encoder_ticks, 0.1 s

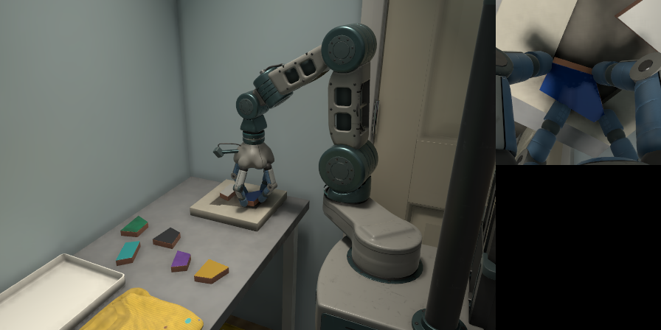R joints 44 -38 -4 133 0 50 94, 442 -144 51, 0 0 -100, -17 -99 0, 72, tips 0 -46 157, 32 0 157, 0 45 157, -25 0 156. Torso joints 470. Camera -19 801 579, 42 -82 -38, -89 -45 -2
2554,1615,2008,3560,2045,2622,3112,72,0,-46,157,32,0,157,0,45,157,-25,0,156,470

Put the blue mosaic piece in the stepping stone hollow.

2559,1611,2016,3565,2041,2603,3090,58,0,-36,155,20,-2,153,-1,31,154,-19,-2,154,470
